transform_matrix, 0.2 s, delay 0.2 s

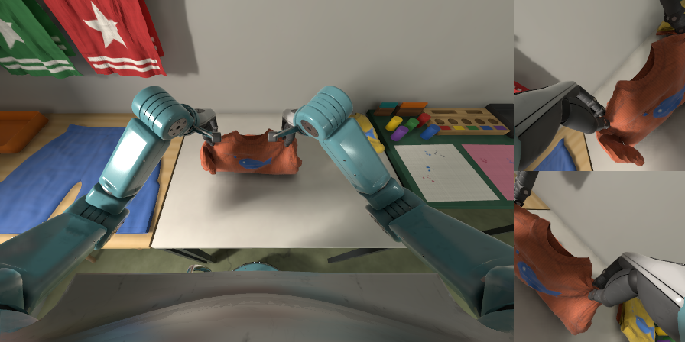R 496 -89 961, 6 1 -100, 99 8 6, 0, tips 16 36 125, 21 50 126, 8 51 126. L 499 134 960, 7 -1 -100, -99 11 -7, 0, tips 16 -38 125, 22 -51 125, 4 -48 126. Base. Head 0 57. Camera 139 0 1345, 54 0 -84, 0 -100 0
right matrix: -0.077 0.995 0.064 0.496 0.997 0.076 0.010 -0.089 0.005 0.065 -0.998 0.961; gripper: 0.000; thumb: 0.016 0.036 0.125; index: 0.021 0.050 0.126; middle: 0.008 0.051 0.126
left matrix: -0.109 -0.992 0.067 0.499 -0.994 0.108 -0.014 0.134 0.007 -0.069 -0.998 0.960; gripper: 0.000; thumb: 0.016 -0.038 0.125; index: 0.022 -0.051 0.125; middle: 0.004 -0.048 0.126
base: 0.000 0.000 0.000
head: 0.000 1.000

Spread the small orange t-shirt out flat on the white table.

right matrix: -0.150 0.982 0.117 0.515 0.989 0.147 0.026 -0.095 0.009 0.120 -0.993 1.001; thumb: 0.019 0.072 0.107; index: 0.018 0.026 0.113; middle: 0.005 0.038 0.119
left matrix: -0.156 -0.980 0.121 0.524 -0.988 0.154 -0.028 0.131 0.009 -0.124 -0.992 0.999; thumb: 0.020 -0.075 0.107; index: 0.019 -0.029 0.114; middle: 0.005 -0.036 0.118
head: -0.003 1.000
